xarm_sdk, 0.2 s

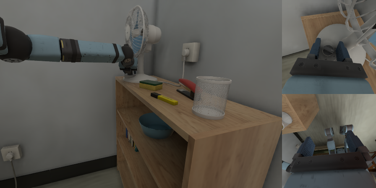R 583 93 1072, 0 0 -100, 0 -100 0, 94. L 546 933 862, 37 77 -52, 90 -43 0, 47. Camera 307 133 950, 35 90 -27, 93 -35 3
right.set_servo_cartesian([582.6, 92.9, 1072.1, 180.0, 0.0, 0.0])
right.set_gripper_position(850)
left.set_servo_cartesian([545.6, 933.2, 862.3, 179.7, -58.8, 65.0])
left.set_gripper_position(421)

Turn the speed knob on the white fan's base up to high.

right.set_servo_cartesian([582.6, 93.1, 1072.1, 180.0, 0.0, 0.0])
left.set_servo_cartesian([546.2, 935.5, 862.1, 179.7, -58.9, 65.1])
